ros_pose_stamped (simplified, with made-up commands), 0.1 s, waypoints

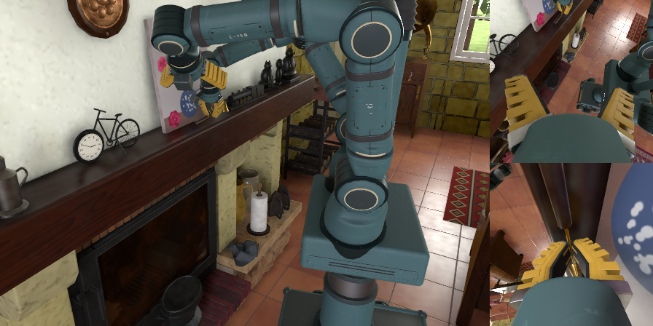R 571 -316 1094, 3 -31 -95, 97 -21 10, 3. L 447 184 1320, 8 -76 -65, -99 -11 1, 87. Camera 132 1026 1523, 21 -89 -41, -97 -23 1
right_pose: {position: {x: 0.5708, y: -0.3159, z: 1.0936}, orientation: {x: 0.773, y: 0.614, z: -0.084, w: 0.133}}
right_gripper: {position: 0.0025}
left_pose: {position: {x: 0.4470, y: 0.1844, z: 1.3196}, orientation: {x: 0.679, y: -0.603, z: 0.311, w: 0.282}}
left_gripper: {position: 0.0870}

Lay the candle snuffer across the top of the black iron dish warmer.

right_pose: {position: {x: 0.5707, y: -0.3160, z: 1.1096}, orientation: {x: 0.776, y: 0.611, z: -0.080, w: 0.134}}
right_gripper: {position: 0.0002}
left_pose: {position: {x: 0.4471, y: 0.1844, z: 1.3196}, orientation: {x: 0.679, y: -0.603, z: 0.311, w: 0.282}}
